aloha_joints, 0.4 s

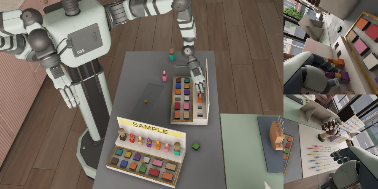R joints 155 39 63 113 74 -16 -19, 462 -187 449, 0 0 -100, 100 0 0, 81, tips 13 -10 103, 18 89 104, 3 90 105, -11 90 102. L joints 116 37 -30 109 -53 25 -80, 442 404 80, 24 15 -96, -90 39 -16, 9, tips 12 -28 104, 20 -50 105, 5 -50 105, -8 -36 46. Torso joints 816. Base. Camera 1184 -269 1120, -62 30 -72, 52 85 -10
[2.030, 0.638, -0.518, 1.905, -0.934, 0.435, -1.389, 0.12, 0.012, -0.028, 0.104, 0.020, -0.050, 0.105, 0.005, -0.050, 0.105, -0.008, -0.036, 0.046, 2.711, 0.689, 1.094, 1.981, 1.284, -0.284, -0.328, 1.00, 0.013, -0.010, 0.103, 0.018, 0.089, 0.104, 0.003, 0.090, 0.105, -0.011, 0.090, 0.102, 0.816, 0.000, 0.000, 0.000]

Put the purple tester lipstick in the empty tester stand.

[2.031, 0.637, -0.519, 1.906, -0.933, 0.435, -1.389, 0.15, 0.013, -0.027, 0.104, 0.020, -0.051, 0.105, 0.005, -0.051, 0.105, -0.008, -0.036, 0.046, 2.711, 0.689, 1.094, 1.981, 1.284, -0.284, -0.328, 1.00, 0.013, -0.010, 0.103, 0.018, 0.089, 0.104, 0.003, 0.090, 0.105, -0.011, 0.090, 0.102, 0.816, 0.000, 0.000, 0.000]
